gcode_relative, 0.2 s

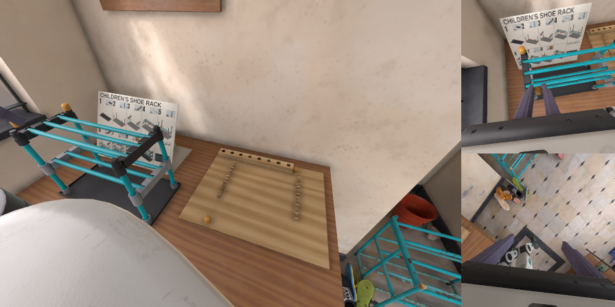R 300 -420 266, 0 0 -100, -57 -82 0, 128. L 90 803 325, 45 14 -88, 32 -95 2, 22. Base. Head 40 40. Camera 135 55 574, 59 49 -64, 64 -77 0

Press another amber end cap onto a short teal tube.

T2 G91 G1 X-14.8 Y18.5 Z-3.9 A0.5 B-0.1 C0.9 S0.0
